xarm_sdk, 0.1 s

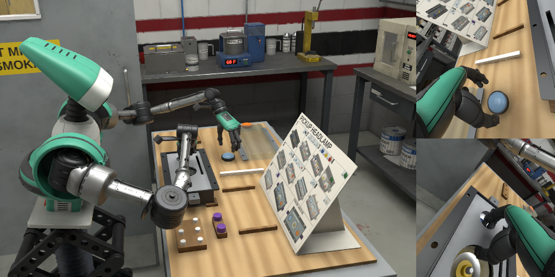R 405 117 67, 4 11 -99, 1 99 11, 45, tips 15 17 124, 24 77 125, 7 79 125, -10 43 56, -22 42 51. L 597 227 75, 1 0 -100, -51 86 -1, 69, tips 15 -5 125, 23 -89 126, 6 -89 125, -10 -40 66, -22 -39 60. Base. Camera 293 -1270 773, 14 91 -40, 99 -16 -3
right.set_servo_cartesian([404.7, 117.0, 67.4, 173.8, 2.1, 179.3])
right.set_gripper_position(401)
right.move_thumb(15.1, 17.5, 124.2)
right.move_index(23.8, 76.9, 125.2)
right.move_middle(7.1, 78.5, 124.9)
right.move_ring(-10.1, 42.5, 55.6)
right.move_little(-22.0, 42.1, 50.7)
left.set_servo_cartesian([596.9, 227.4, 75.1, -179.6, 0.2, -149.4])
left.set_gripper_position(609)
left.move_thumb(14.8, -5.0, 124.7)
left.move_index(23.5, -89.0, 125.9)
left.move_middle(6.3, -88.6, 125.4)
left.move_ring(-9.8, -40.4, 66.1)
left.move_little(-21.6, -39.3, 59.6)
base.move(0.0, 0.0, 0.0)

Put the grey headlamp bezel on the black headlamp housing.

right.set_servo_cartesian([405.0, 117.1, 67.0, 173.8, 2.1, 179.3])
right.set_gripper_position(443)
right.move_thumb(15.1, 15.0, 124.3)
right.move_index(23.8, 80.2, 125.2)
right.move_middle(7.1, 79.5, 124.9)
right.move_ring(-10.5, 42.0, 55.9)
right.move_little(-21.6, 42.1, 50.6)
left.set_servo_cartesian([596.9, 227.4, 75.2, -179.6, 0.2, -149.4])
left.set_gripper_position(614)
left.move_thumb(14.9, -4.6, 124.7)
left.move_index(23.4, -89.2, 125.9)
left.move_middle(6.3, -88.8, 125.4)
left.move_ring(-9.9, -40.7, 65.3)
left.move_little(-21.4, -38.9, 59.5)
base.move(0.1, 0.0, 0.0)
